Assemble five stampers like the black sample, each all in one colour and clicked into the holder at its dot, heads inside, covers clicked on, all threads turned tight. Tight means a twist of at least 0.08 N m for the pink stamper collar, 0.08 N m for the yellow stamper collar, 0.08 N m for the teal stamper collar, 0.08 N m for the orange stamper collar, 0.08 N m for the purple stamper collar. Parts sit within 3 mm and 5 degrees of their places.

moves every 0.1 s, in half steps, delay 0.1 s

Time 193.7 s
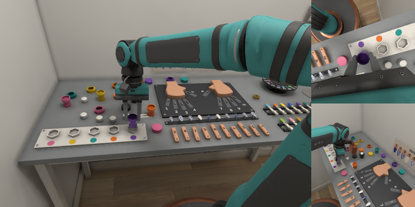C536 R484613380502597474400500493034

hold
R499506498500502500500
R499516498500504500500
R499522498
R499522498500504500500
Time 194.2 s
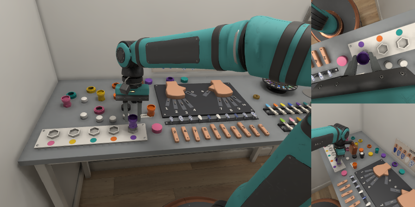C536 R484615380501597474400500494034

R501520497
R501522497
R501524497
R500528496
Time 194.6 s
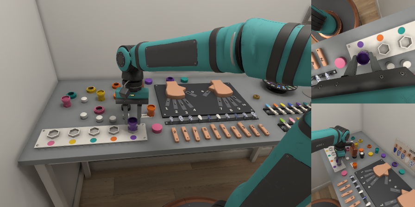C536 R484618380501597474400500496034

R501532494
R501536494
hold
hold
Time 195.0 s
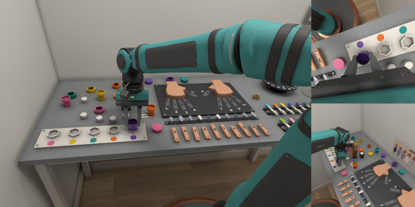C536 R484619380501597474400500496034

hold
R501518494
R501508497
R501500497
R501494497
R501492497
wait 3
R501492497500498500511
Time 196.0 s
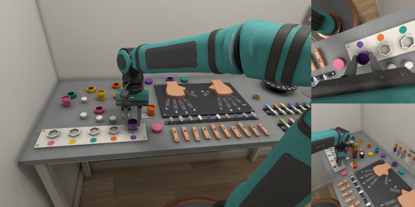C536 R483619380501597474400500496034

hold
hold
R502498499500500500500
R502488499
